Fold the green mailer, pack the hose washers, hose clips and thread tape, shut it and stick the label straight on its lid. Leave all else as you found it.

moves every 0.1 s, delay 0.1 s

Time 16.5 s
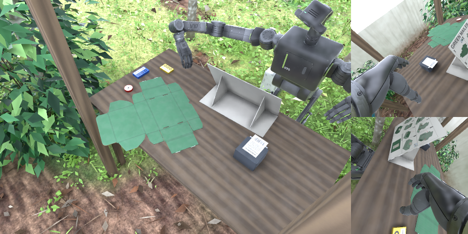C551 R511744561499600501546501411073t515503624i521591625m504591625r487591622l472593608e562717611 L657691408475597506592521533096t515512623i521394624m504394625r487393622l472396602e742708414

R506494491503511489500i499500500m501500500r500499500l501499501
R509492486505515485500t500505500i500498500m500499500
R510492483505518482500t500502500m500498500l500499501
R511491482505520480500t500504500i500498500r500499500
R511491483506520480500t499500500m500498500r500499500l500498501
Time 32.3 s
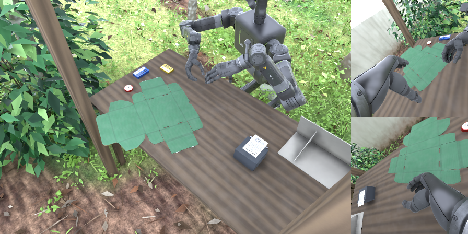C551 R525734516557548433419545464037t515521625i521573625m504573625r487573621l473576609e515728633 L544702470485598514599515502096t515512623i521394624m504394625r487393622l472396602e631711449

R450511513514496514500t500493500i500507500m500507500r501507500l500506500 L465537475499492495500
R451511513514495514500t500498500i500501500m500501500r501501500l500502500 L465536476499492495500
R451512513514495514500t500494500i500506500m500506500r500506500l500505500e498482491 L465536475500492495500
R451512513514496514500t500498500i500502500m500501500r500502500l500502500e499483489 L465536475499493495500
R451511513513496514500t500493500i500507500m500507500r500507500l500507500e499485485 L466536475499493495500
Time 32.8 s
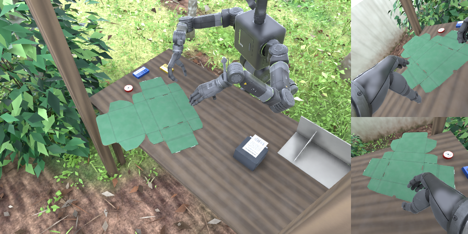C551 R499742524547574453412534466048t515515625i521578625m504578625r488579621l472581609e513719631 L526721456493599513599505515096t515512623i521394624m504394625r487393622l472396602e619717451

R451512512513496514500t500498500i500501500m500502500r500501500l500502500e501488484 L465536476499492496500
R451513512514496514500t500494500i500506500m500506500r500506500l500506500e502490481 L465536475499492496500
R452512513514495514500t500498500i500502500m500502500r500502500l500502500e502490478 L464536475499492495500
R453513513514495514500t500493500i500507500m500507500r500507500l501503500e504492478 L465536475500492495500
R453512512513496514500t500497500i500502500m500503500r500503500l500501500e505493474 L465534477500493496500
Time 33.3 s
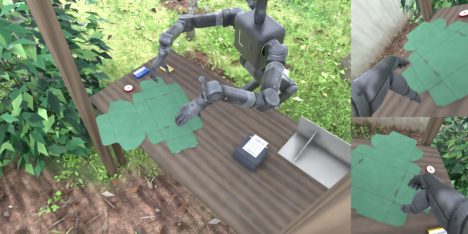C551 R472750531530592477409521465062t515509625i521586626m504585625r488586621l472589609e514713622 L508741442501599512596496527096t515512623i521394624m504394625r487393622l472396602e603720456

R459510510511497513500t500492500i500507500m500507500r500507500l499508497 L470529480499494496500
R468508508509497510500t500489500i500510500m500510500r500510500l500509497 L477523484498495497500
R482505506505498506500t500485499i500512500m500515500r500515500l500512494 L487512491499496499500
Rt500488498i500509499m500513500r500510500l500510495 L496503498499498500500
Ri500507499r500506500l499507496
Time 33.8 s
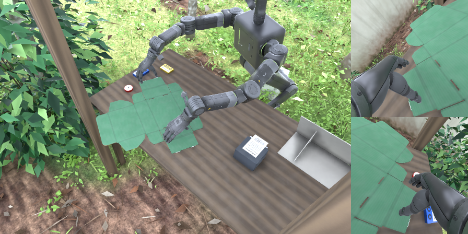C551 R452755536514599496408511463090t515494625i521599626m504599625r488600622l473598606e516711611 L494756433507599513592489537096t515512623i521394624m504394625r487393622l472396602e584717468

Rr500503500l500502499 L501497502
Rl500501499
hold
hold
Rl500499501
